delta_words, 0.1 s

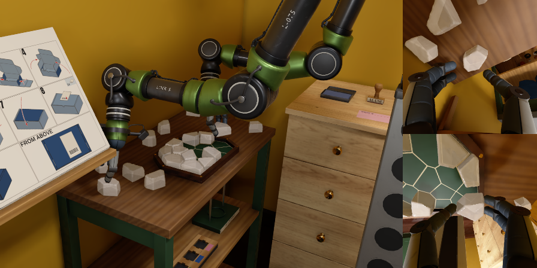R 77 566 1296, 25 97 3, 33 -12 94, 48, tips 0 -33 145, 12 32 147, -12 32 147. L -224 570 1004, -24 97 9, 26 16 -95, 49, tips 0 33 146, 12 -33 146, -12 -32 146. Base. Camera 641, 2 42 91, 100 -4 0

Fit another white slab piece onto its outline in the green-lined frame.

R down 3 tipaway 0 close 15t500510498i500493499m500492499 L right 1 down 4 near 1 tipaway 0 open 4t500502500i500498500m500498500 B500500500
